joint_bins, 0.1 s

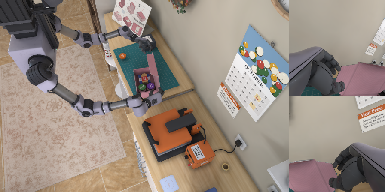R joints 27 12 74 71 -49 0, 675 -184 191, 21 86 -46, 97 -12 23, 28, tips 15 25 125, 22 68 126, 5 69 125, -11 40 66, -27 37 59. L joints 29 13 70 75 -51 -3, 678 190 189, 17 -87 -46, -97 -8 -21, 28, tips 15 -25 124, 22 -68 125, 5 -68 125, -11 -40 66, -27 -37 59. Torso joints 710. Base. Camera 481 -1073 1497, 7 55 -83, 99 -16 -3

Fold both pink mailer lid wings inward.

133 126 120 121 129 140 75 128 128 128 128 128 128 128 128 128 128 128 128 128 128 128 131 127 121 125 131 140 73 128 128 128 128 128 128 128 128 128 128 128 128 128 128 128 128 128 128 128
